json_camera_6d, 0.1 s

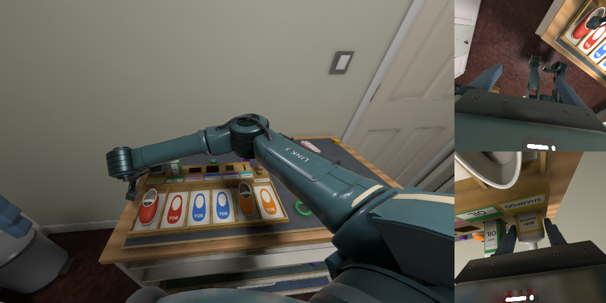R -260 59 561, -8 16 98, -99 7 -10, 56. L -342 119 188, 0 81 59, 90 -25 34, 110. Base. Camera 459, 0 -81 -59
{"right": {"position": [-0.260, 0.059, 0.561], "rotation": [0.080, 0.985, -0.150, -0.993, 0.066, -0.096], "gripper": 0.056}, "left": {"position": [-0.342, 0.119, 0.188], "rotation": [-0.426, -0.529, 0.734, 0.905, -0.249, 0.345], "gripper": 0.110}, "base": [0.000, 0.000, 0.000]}

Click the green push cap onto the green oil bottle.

{"right": {"position": [-0.260, 0.046, 0.551], "rotation": [0.080, 0.986, -0.150, -0.993, 0.066, -0.095], "gripper": 0.056}, "left": {"position": [-0.342, 0.119, 0.188], "rotation": [-0.426, -0.529, 0.734, 0.905, -0.249, 0.345], "gripper": 0.110}, "base": [0.000, 0.000, 0.000]}
